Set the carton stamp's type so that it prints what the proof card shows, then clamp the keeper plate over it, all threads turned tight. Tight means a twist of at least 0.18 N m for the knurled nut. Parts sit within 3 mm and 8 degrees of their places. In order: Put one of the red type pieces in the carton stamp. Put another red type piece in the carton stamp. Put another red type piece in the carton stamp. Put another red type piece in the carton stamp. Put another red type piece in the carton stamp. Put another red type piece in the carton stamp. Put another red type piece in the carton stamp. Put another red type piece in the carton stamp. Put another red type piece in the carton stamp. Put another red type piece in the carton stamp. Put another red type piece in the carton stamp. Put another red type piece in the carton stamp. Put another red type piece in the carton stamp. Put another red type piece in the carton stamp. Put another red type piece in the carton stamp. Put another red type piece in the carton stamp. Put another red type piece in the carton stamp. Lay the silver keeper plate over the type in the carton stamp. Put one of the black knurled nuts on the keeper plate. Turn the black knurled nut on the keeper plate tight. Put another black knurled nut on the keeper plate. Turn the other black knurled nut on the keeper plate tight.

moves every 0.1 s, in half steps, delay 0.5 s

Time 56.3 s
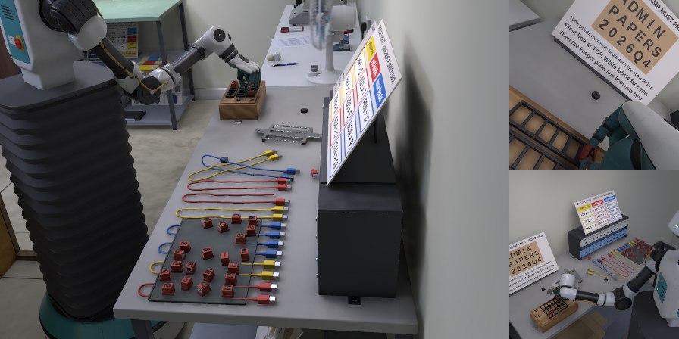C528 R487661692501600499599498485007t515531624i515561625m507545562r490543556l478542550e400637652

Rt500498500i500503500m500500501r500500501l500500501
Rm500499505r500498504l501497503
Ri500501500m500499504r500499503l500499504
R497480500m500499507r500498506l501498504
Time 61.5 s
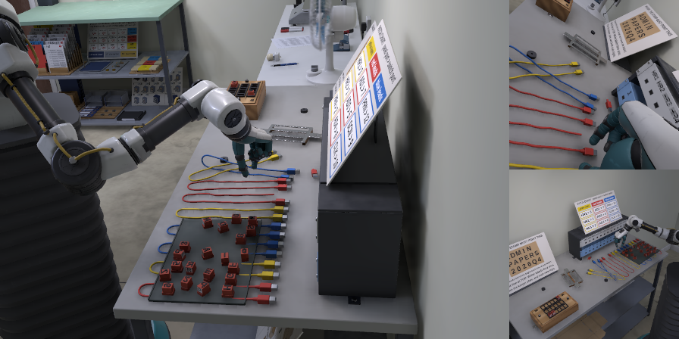C528 R486651526500600500551500586014t515526624i515567626m506544574r490541566l479539560e403619485

B479474480
B481476482
B483478483
B485480485
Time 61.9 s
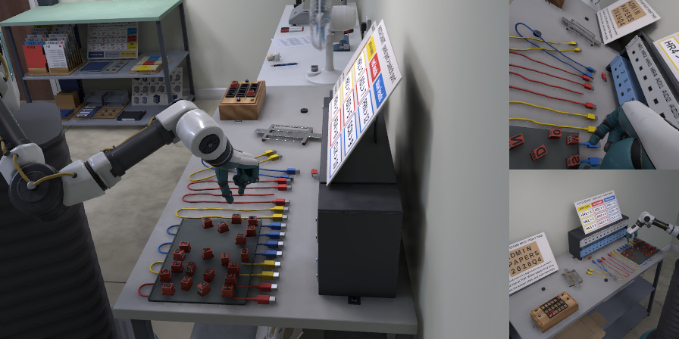C528 R477651494500600500558500581014t515526624i515567626m506544574r490541566l479539560e389619457

B486482487
B488485489
B490487490
B492490492
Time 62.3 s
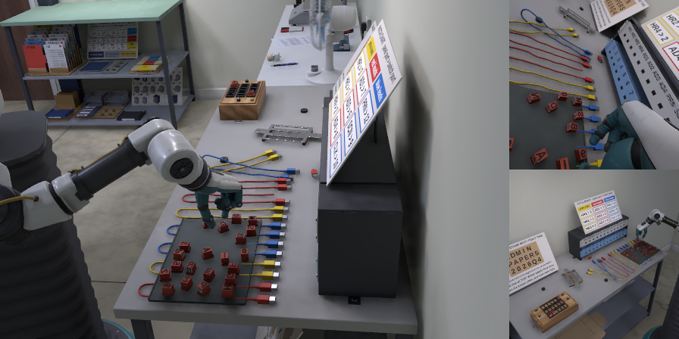C528 R470650475500600500562500578014t515526624i515567626m506544574r490541566l479539560e381619444

B494493495
B497496497
hold
hold
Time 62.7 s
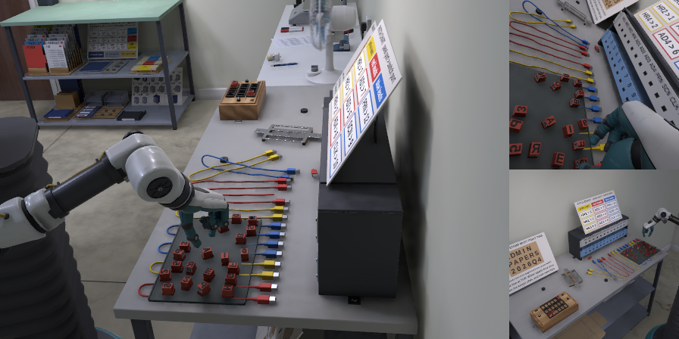C528 R464651459500600500566500575014t515526624i515567626m506544574r490541566l479539560e372619430

hold
hold
hold
R497516497
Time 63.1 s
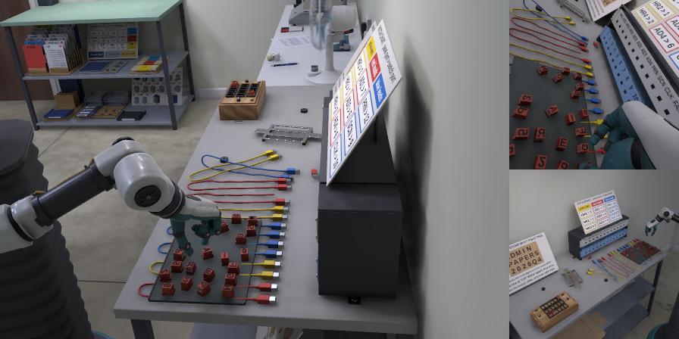C528 R462650455501600500566499575014t515526624i515567626m506544574r490541566l479539560e370619427

R497540497
R497572497
R498588496
R497582495
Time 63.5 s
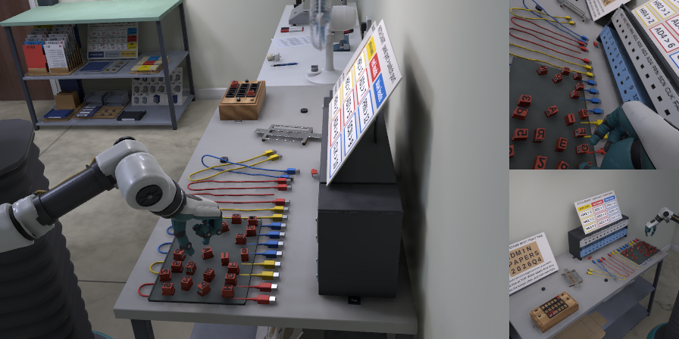C528 R462651455500600500566500575014t515526624i515567626m506544574r490541566l479539560e370619427

R498562496
R497538500
R497524503
R499510502
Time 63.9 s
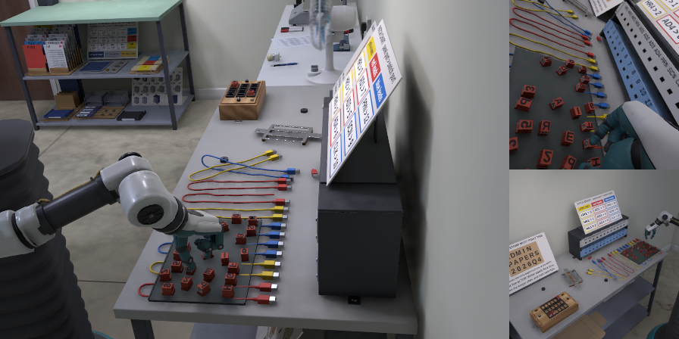C528 R462661454500600500566500575014t515526624i515567626m506544574r490541566l479539560e369622429

hold
hold
hold
Rt500505500i500494500
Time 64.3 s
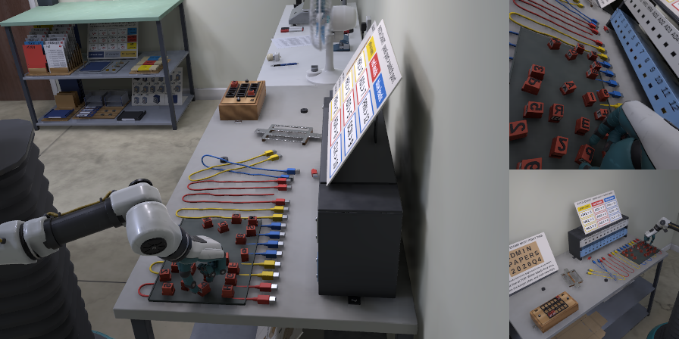C528 R462674454500600500566500575014t515526624i515567626m506544574r490541566l479539560e368627435

hold
Rt500505500i500494500
Rt500501500i500498500
Rt500504499i501494498m500500499r500500499l500501499
Rt501508498i502490497m500500497r500500497l500500497
R499484502t501509497l501500497
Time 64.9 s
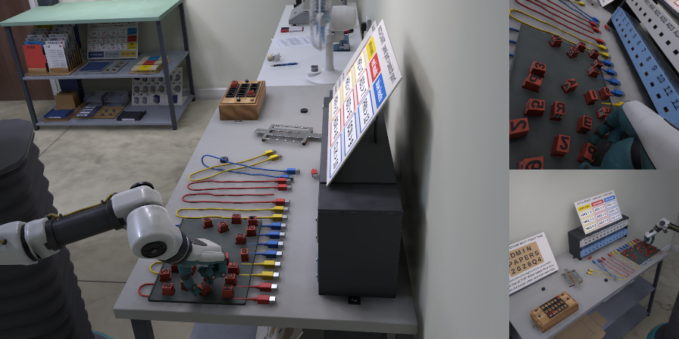C528 R462674453500600500566500575010t515529624i515564626m506544574r490541566l479539560e368628435

R499462502t501510497m500500497r500500497l501500497
R499430504500502500500m500500497r500500497l501501497
R501400511500508500500i501491497m500500497
R507396526500524500500m500500497r499500497l500500498
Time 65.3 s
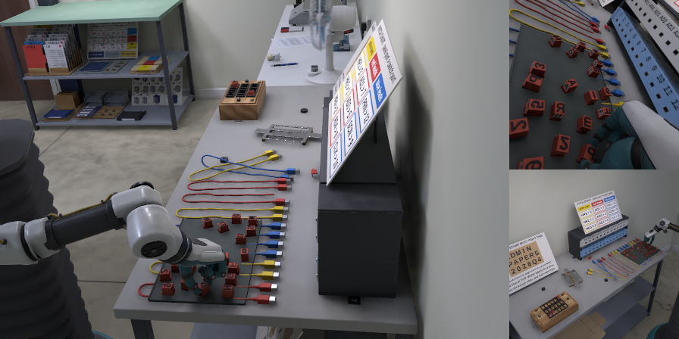C528 R462674454500600500566500575008t515530625i515562626m506544574r490541566l479539559e368628435

R515416547500544500500t501508498m500500497l500500498
R524448565500562500500m500500497r500501497l500500498
R529476574500570500500
R532492580500576500500m500500497r500501498l500501499
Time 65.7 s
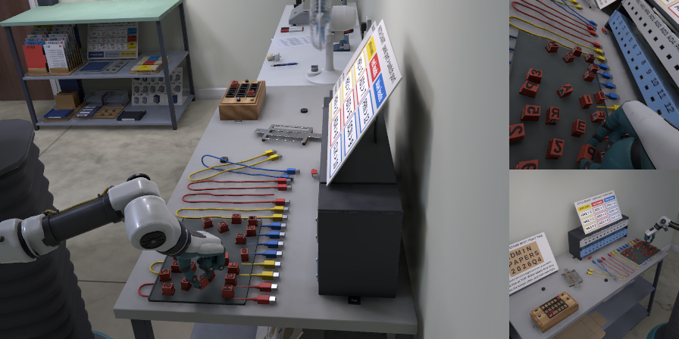C528 R462665454500600500567500574006t515531624i516561626m506544570r491541561l480540555e368624431

R533498582500578500500
R533500582499580502500
R533500585499582502500m500501499r500501499l500501499
R532498587499582502500
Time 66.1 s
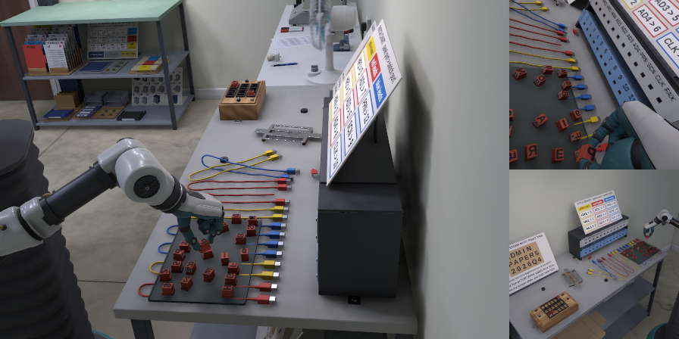C528 R466651463501600500588499548007t515531624i516561625m506544566r490541558l479540553e372631443

R529498584497578500500
R526498574497570500500
R519498555497550500500
R512498536497530500500
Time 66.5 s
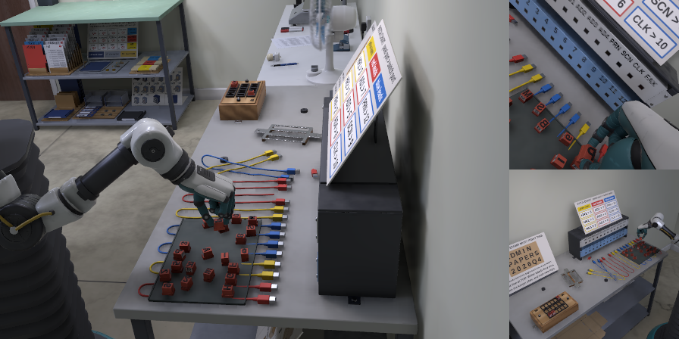C528 R473651479500600501600500495007t515531624i516561625m506544563r490542557l479541552e379638479

R503498515497514500500
hold
hold
hold
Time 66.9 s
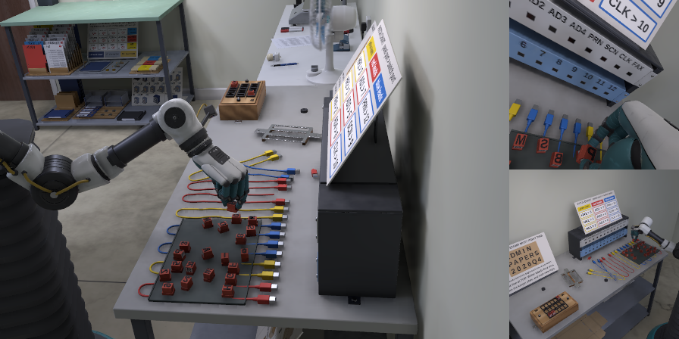C528 R479651494500600501584500446007t515531624i516561625m506545563r490542556l478541551e385630501

R497498503
hold
hold
R496498502
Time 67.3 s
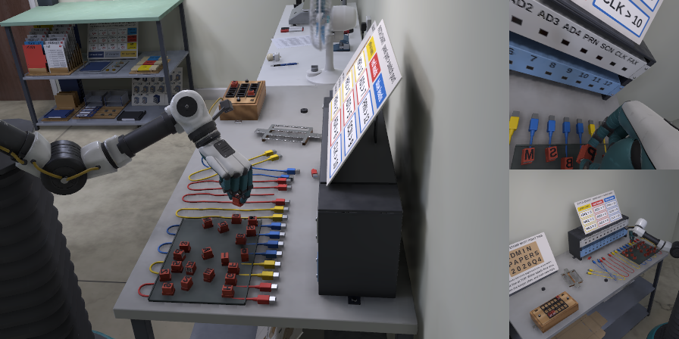C528 R481651497500600499578500438007t515531624i516561625m506545563r490542556l478541551e386629504

hold
hold
R499496502
hold
hold
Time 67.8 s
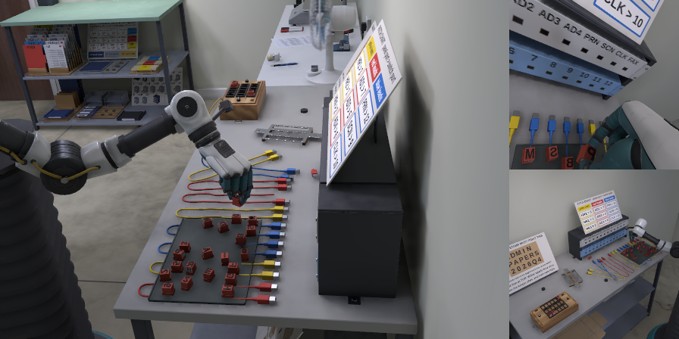C528 R481651497500600499579500438007t515531624i516561625m506545563r490542556l478541551e386629504

B502502502
B505508507
B510516513
R498496509500500500500 B515525519
B519532524
B523538529
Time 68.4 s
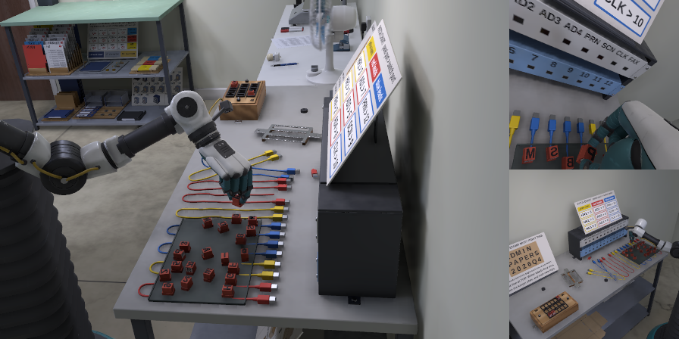C528 R480651497500600499579500438007t515531624i516561625m506545563r490542556l478541551e386629504

B526544534
B528549538
B531552541
R497496500 B533556544
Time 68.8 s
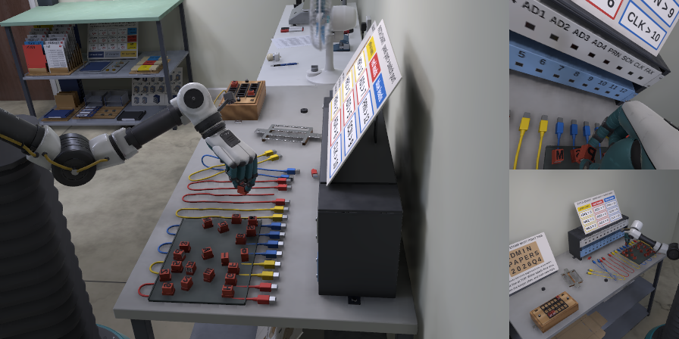C528 R485651518500600500582500443007t515531624i516561625m506545563r490542556l478541551e390628519

B534559545
B534560547
B534559547
B534559545
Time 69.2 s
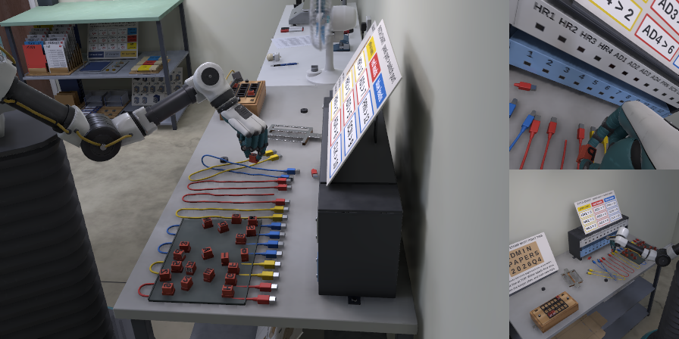C528 R491651560500600500588500452007t515531624i516561625m506545563r490542556l478541551e396629551

B533557544
B531553542
B529549538
B526544534
